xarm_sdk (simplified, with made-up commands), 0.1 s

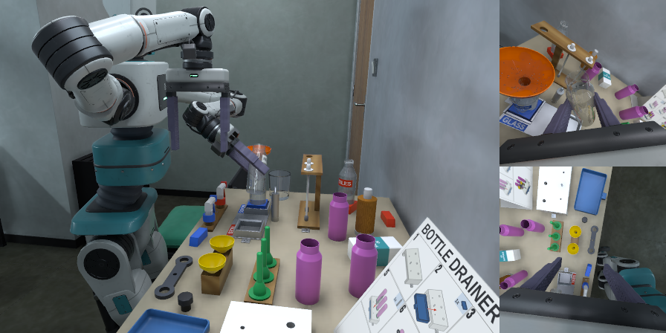R 266 -301 304, -2 -7 -100, -97 23 0, 103. L 424 -103 173, 73 -27 -63, 19 -81 56, 50. Base. Camera 337 -1082 483, 5 96 -28, 100 -6 -1
right.set_servo_cartesian([266.5, -300.5, 303.5, -180.0, -4.1, -103.5])
right.set_gripper_position(683)
left.set_servo_cartesian([423.8, -102.8, 173.0, 138.5, -32.6, 38.5])
left.set_gripper_position(334)
base.move(0.0, 0.0, 0.0)

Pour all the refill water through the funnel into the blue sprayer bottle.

right.set_servo_cartesian([266.7, -300.9, 303.5, -180.0, -4.0, -103.5])
left.set_servo_cartesian([444.8, -145.5, 155.4, 142.8, -43.5, 26.3])
left.set_gripper_position(319)
base.move(0.0, -0.1, 0.0)
